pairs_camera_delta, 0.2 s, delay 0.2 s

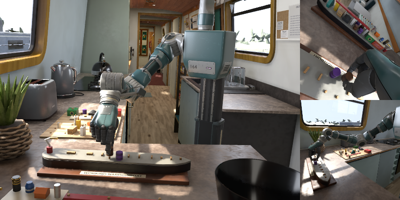R -127 152 850, -3 98 18, -8 18 -98, 8, tips 15 31 124, 16 63 125, 7 45 63, -11 43 56, -22 42 51. Base. Camera 419, 4 -98 -21

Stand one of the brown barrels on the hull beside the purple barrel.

position x=-1 y=+6 z=+1 grip=-8 thumb thumb_x=+2 thumb_y=+17 thumb_z=-5 index index_x=+2 index_y=-16 index_z=-5 ring ring_x=+0 ring_y=+0 ring_z=+0 little little_x=+1 little_y=-1 little_z=+1 | base forward=+0 left=+0 turn_left=+0.0
